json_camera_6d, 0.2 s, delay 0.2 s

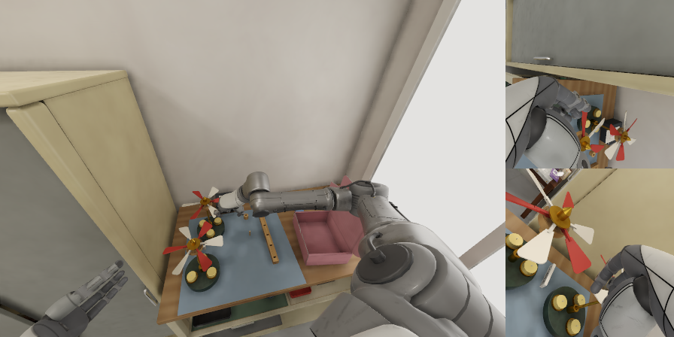R -97 199 713, -4 64 77, -100 0 -4, 40, tips 13 12 129, 16 90 130, 7 47 80, -11 43 71. L -321 235 390, 41 -50 76, 50 -57 -65, 104, tips 9 10 133, 25 -112 135, 6 -113 135, -11 -113 131. Base. Camera 1626, 0 -83 -56
{"right": {"position": [-0.097, 0.199, 0.713], "rotation": [0.026, 0.770, -0.638, -0.999, -0.003, -0.044], "gripper": 0.040, "thumb": [0.013, 0.012, 0.129], "index": [0.016, 0.090, 0.130], "middle": [0.007, 0.047, 0.080], "ring": [-0.011, 0.043, 0.071]}, "left": {"position": [-0.321, 0.235, 0.390], "rotation": [-0.760, -0.650, -0.013, 0.502, -0.574, -0.647], "gripper": 0.104, "thumb": [0.009, 0.010, 0.133], "index": [0.025, -0.112, 0.135], "middle": [0.006, -0.113, 0.135], "ring": [-0.011, -0.113, 0.131]}, "base": [0.000, 0.000, 0.000]}

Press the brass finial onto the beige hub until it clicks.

{"right": {"position": [-0.023, 0.205, 0.742], "rotation": [0.109, 0.841, -0.530, -0.993, 0.066, -0.099], "gripper": 0.040, "thumb": [0.013, 0.012, 0.129], "index": [0.016, 0.090, 0.130], "middle": [0.007, 0.047, 0.080], "ring": [-0.011, 0.043, 0.071]}, "left": {"position": [-0.321, 0.234, 0.391], "rotation": [-0.760, -0.650, -0.013, 0.502, -0.575, -0.646], "gripper": 0.104, "thumb": [0.009, 0.010, 0.133], "index": [0.025, -0.112, 0.135], "middle": [0.006, -0.113, 0.135], "ring": [-0.011, -0.113, 0.131]}, "base": [0.000, 0.000, 0.000]}
